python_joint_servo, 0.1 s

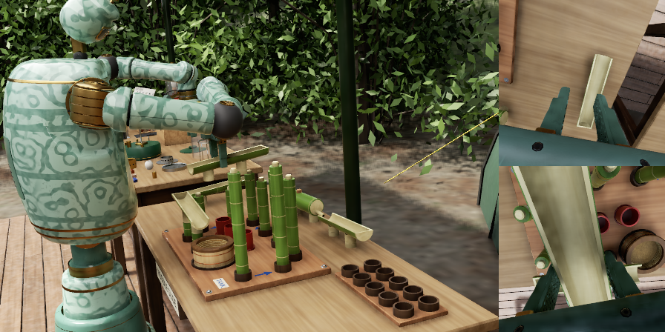R joints 81 13 -80 100 120 -123 -60, 408 0 255, 0 0 -100, 14 -99 0, 53. L joints 122 71 -121 110 125 -97 69, 420 383 285, 0 0 -100, -5 100 0, 32. Torso joints 374. Base. Camera -51 -1723 660, 30 93 -23, 94 -32 -8
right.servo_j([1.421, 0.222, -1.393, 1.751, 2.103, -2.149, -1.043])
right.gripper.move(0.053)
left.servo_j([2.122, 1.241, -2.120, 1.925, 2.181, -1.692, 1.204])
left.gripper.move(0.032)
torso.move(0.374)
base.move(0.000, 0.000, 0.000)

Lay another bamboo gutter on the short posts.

right.servo_j([1.408, 0.203, -1.394, 1.739, 2.081, -2.138, -1.043])
right.gripper.move(0.043)
